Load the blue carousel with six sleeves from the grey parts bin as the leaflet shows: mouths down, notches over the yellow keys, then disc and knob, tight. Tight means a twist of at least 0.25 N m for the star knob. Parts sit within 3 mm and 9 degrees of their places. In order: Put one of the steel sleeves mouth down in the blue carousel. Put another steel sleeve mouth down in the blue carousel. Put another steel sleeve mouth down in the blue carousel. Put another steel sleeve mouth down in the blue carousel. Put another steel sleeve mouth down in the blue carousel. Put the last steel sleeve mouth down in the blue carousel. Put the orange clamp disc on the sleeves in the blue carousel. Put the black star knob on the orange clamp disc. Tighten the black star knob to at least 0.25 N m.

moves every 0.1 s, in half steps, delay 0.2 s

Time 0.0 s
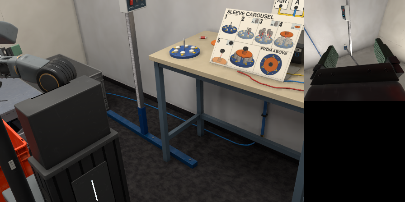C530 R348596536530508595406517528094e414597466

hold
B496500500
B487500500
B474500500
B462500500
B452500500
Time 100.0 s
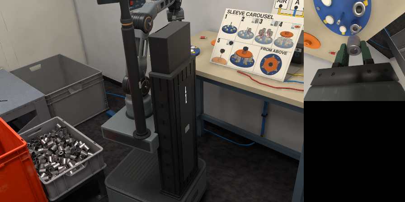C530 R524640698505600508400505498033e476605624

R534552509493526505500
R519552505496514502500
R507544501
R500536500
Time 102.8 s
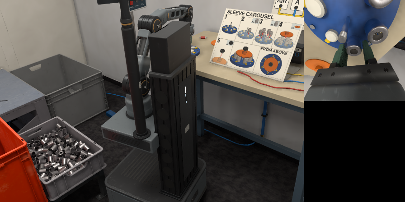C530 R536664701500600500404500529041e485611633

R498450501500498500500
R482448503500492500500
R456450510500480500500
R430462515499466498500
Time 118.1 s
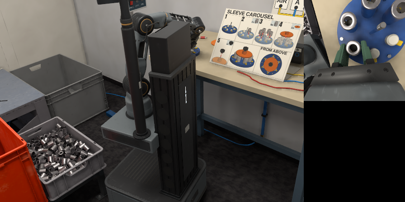C530 R528665673462583541574500568039e476603611

R500476500
R498460501
R496450502
R484448509498498501500
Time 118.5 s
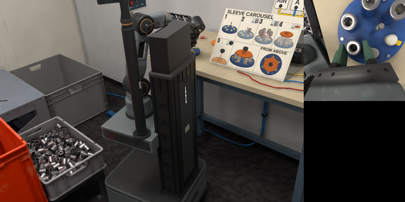C530 R528663673462583541574500568041e476602610

R465452519497496503500
R442460532496494506500
R420470543497492508500
R403480548495492509500
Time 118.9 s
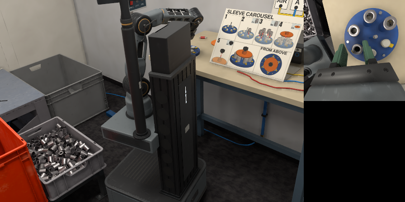C530 R524652675461583539573502569041e473602610

R392488547493492509500
R384496545493490509500
R381502542491490510500
R381504536491492510500
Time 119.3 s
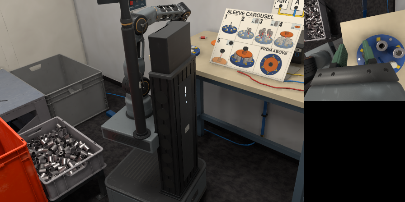C530 R503647685454582533568509573041e468601608

R378508531491492510500
R376512525491492510500
R376516521489494509500
R377518514486496508500
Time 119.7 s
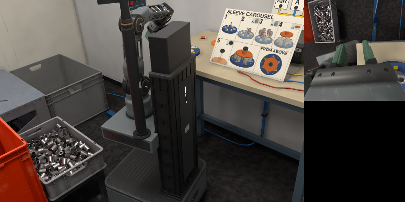C530 R480647693447581525563517576041e464601608

R378522509486496508500
R375526504486496508500
R376532501485496506500
R381536497483498505500
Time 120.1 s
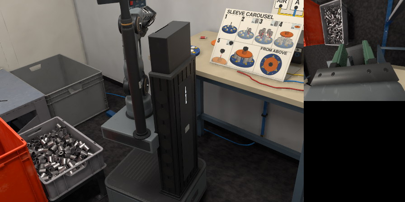C530 R453651697441580515558528576041e462601609

R382540490481500506500
R383544485480500504500
R387548481480500500500
R388554476478502499500
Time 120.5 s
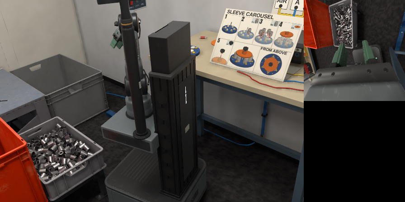C530 R422659697437578502555542572041e460601614

R392558472478502499500
R397562468479502496500
R401566462478504494500
R406572458479504492500
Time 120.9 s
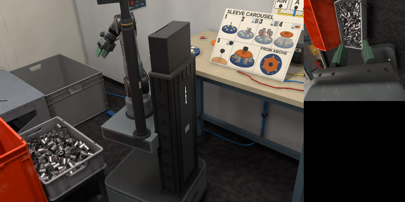C530 R397671692438578490555553564041e454603622

R410576454479504492500
R414578448480506489500
R422580444481506486500
R427584442481506486500
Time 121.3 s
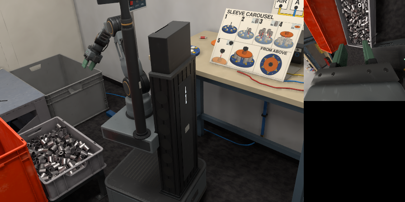C530 R376686683442579478560559553041e444608630

R432588438483506486500
R438586433485508485500
R444586430484508483500
R452590429486506482500
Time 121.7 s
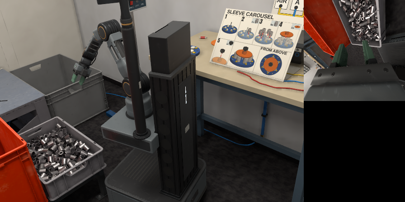C530 R359704670450581469569559542041e431615635

R458594427488506481500
R463592424488508481500
R468594420489508481500
R474594420492508482500
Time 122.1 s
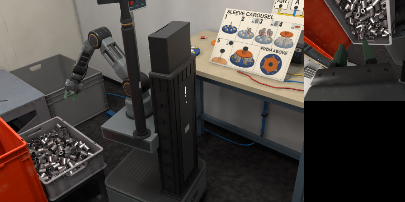C530 R348724654460583462579553532041e417624636

R479594422494508481500
R485596419494508481500
R489596420496508480500
R493596423497508482500
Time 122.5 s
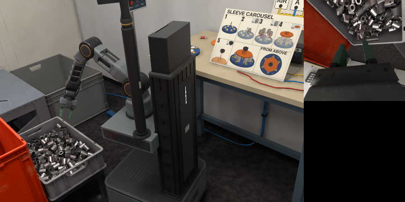C530 R341744636470586458587542524041e403636632

R494596426499508483500
R496590434500508485500
R497586442499506487500
R497576458501504491500
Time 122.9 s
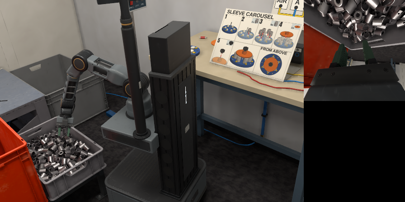C530 R339766619480588457594529517041e392651626

R494566472500504496500
R492554482501502497500
R492544492
R495528498
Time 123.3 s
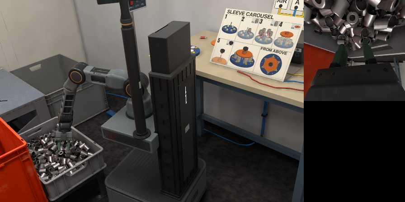C530 R338782609485589458596522514041e386665620

R497512499
hold
hold
hold
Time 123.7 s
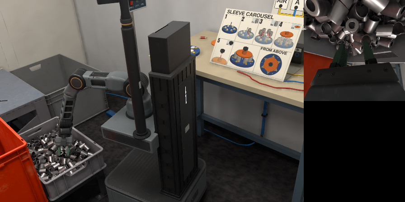C530 R336790607486590458597521514041e385672619

R498512501497498499500
R496524500496496500500
R496530500496496500500
R496532500497494497500
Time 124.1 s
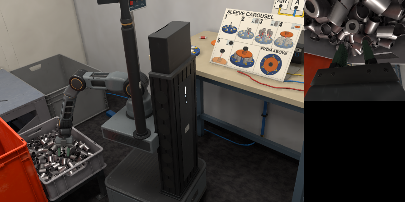C530 R336792607487589457597521514041e385673619

R495534498497494499500
R495532498
R495528498
R496526500499500498500
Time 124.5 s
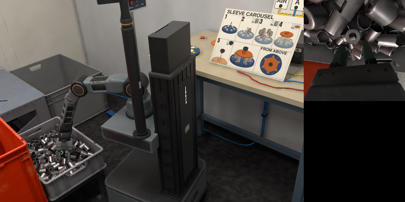C530 R335799607489588454596521518041e385683620

R496520500
R496514500
R499508498
R500502500
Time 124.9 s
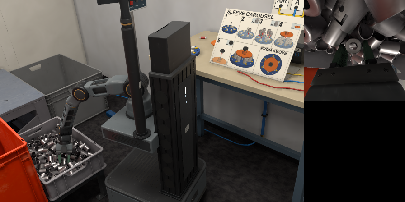C530 R334804607490588454596520518041e385690619

hold
hold
R500500500500500500460
hold
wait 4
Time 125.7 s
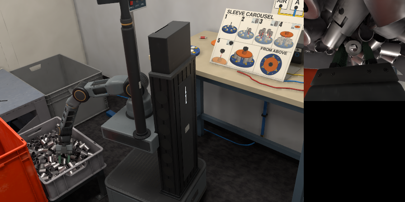C530 R333805607490588454596520518041e385691619

hold
hold
R500496500
R503488501
R504478500
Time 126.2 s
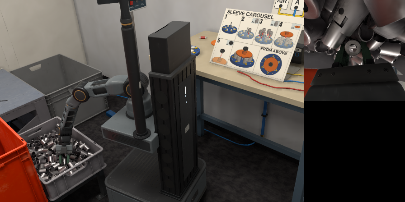C530 R333805607490588454596520518033e385691619

R505472502
R505466502
R507462501
R510460502
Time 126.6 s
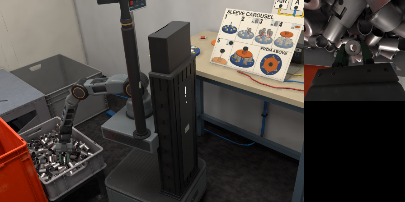C530 R334801607490588454596520518033e385686620

R510460502
R507464501
R505468502
R504478500
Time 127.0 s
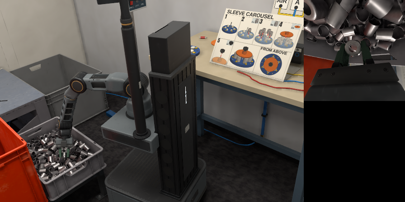C530 R336792607490588454596521518033e385676620

R502490499
hold
hold
R501482502
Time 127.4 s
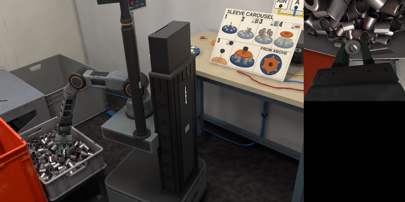C530 R337787607490588454596520518033e385671620

R501464502
R499450509
R502440514499502498500
R504426529501506497500
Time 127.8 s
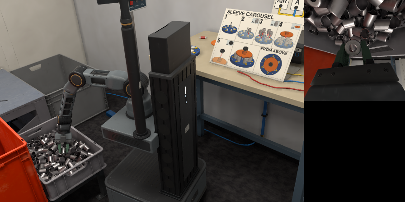C530 R337783608490588454596521518033e386667620

R506420545502508495500
R511414565505510491500
R517412580506512489500
R523416588507514486500
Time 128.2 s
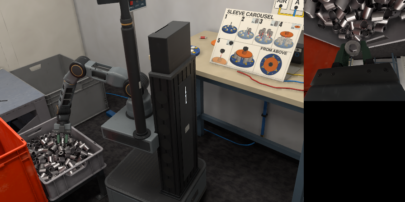C530 R338768614489589455597519514033e390654623

R528420595509516485500
R535424596511518484500
R542426597513520484500
R548428597513520486500
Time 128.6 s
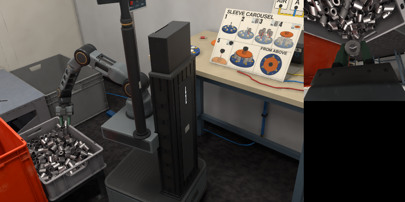C530 R343749633493592461600509504033e399640630

R554432594513520486500
R561434596513522486500
R564436594513524486500
R569436590513526486500
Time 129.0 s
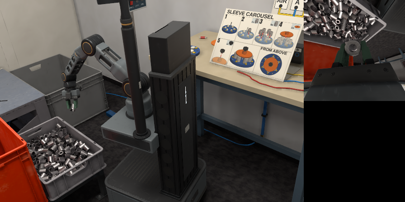C530 R354733654498596471599498489033e409630635

R574436586513526486500
R581438583515526485500
R586438578515526485500
R590438572513528486500
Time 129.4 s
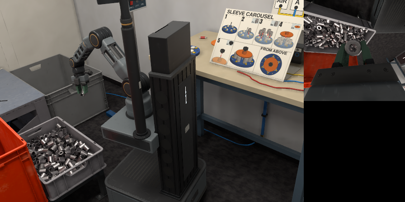C530 R370718674503598480595490469033e420622638

R595440568513528486500
R597442563513528486500
R601440557513530486500
R604440549513530484500
